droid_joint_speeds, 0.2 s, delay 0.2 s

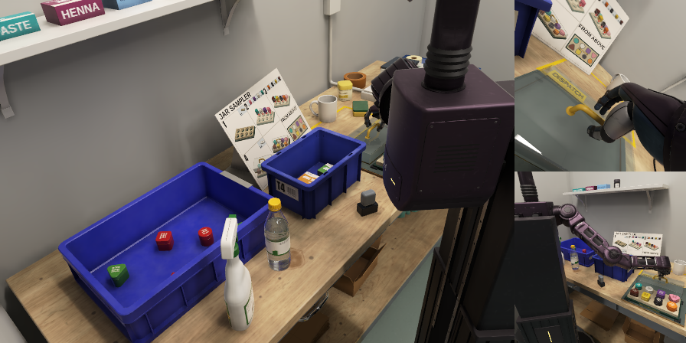R joints -40 34 90 49 81 -58 -65, -22 -695 86, 12 -12 -99, 71 -68 17, 28, tips 13 19 104, 20 60 105, 5 59 105, -8 34 56, -18 33 50. Torso joints 867. Base. Camera 327 648 846, 6 -82 -57, -100 -1 -9

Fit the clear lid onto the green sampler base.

[0.00, 0.00, 0.00, 0.00, 0.00, 0.00, 0.00, 0.80, 0.000, 0.008, 0.000, 0.000, -0.014, 0.000, 0.000, -0.014, 0.000, 0.000, 0.000, 0.000, 0.000, 0.000, 0.000, 0.000, 0.000, 0.000, 0.00]
